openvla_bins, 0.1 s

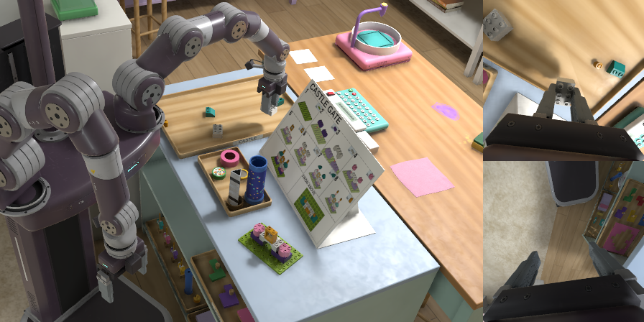R -269 277 1408, -8 73 68, 61 -50 61, 94. L 93 -180 2031, -7 72 69, 65 -49 58, 31. Base. Camera 1325, 7 -73 -68

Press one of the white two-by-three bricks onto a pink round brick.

128 128 128 128 128 128 255 125 130 110 128 128 129 0 128 128 128
